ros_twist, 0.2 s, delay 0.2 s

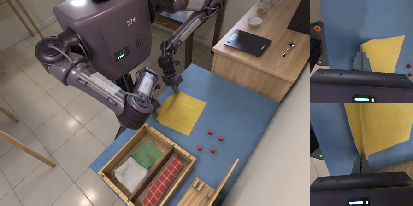R 194 20 36, 30 3 -95, 94 13 30, 2. L 165 222 39, 31 3 -95, 94 13 31, 2. Base. Camera 651 -292 901, -48 34 -80, 69 72 -10

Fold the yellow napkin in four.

right_twist: {linear: {x: -0.056, y: -0.005, z: -0.025}, angular: {x: -0.06, y: 0.08, z: 0.16}}
right_gripper: {position: 0.000}
left_twist: {linear: {x: -0.089, y: -0.011, z: -0.031}, angular: {x: -0.04, y: 0.08, z: 0.15}}
left_gripper: {position: 0.004}
cmd_vel: {linear: {x: 0.000, y: 0.000}, angular: {z: 0.00}}
